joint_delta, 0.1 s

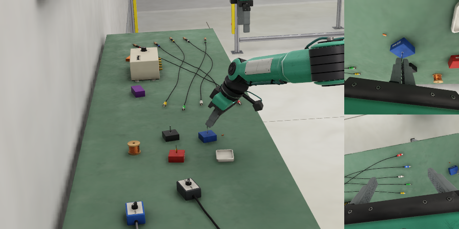R joints 119 62 -106 98 -75 97 -145, 567 -400 293, 0 0 -100, 0 100 0, 110. L joints 90 7 -108 75 -110 47 -134, 720 -107 60, 45 -30 -84, 56 83 1, 3. Torso joints 646. Camera 895 1534 735, -3 -93 -36, -100 5 -5

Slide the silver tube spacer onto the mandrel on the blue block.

L499501500502496497504497
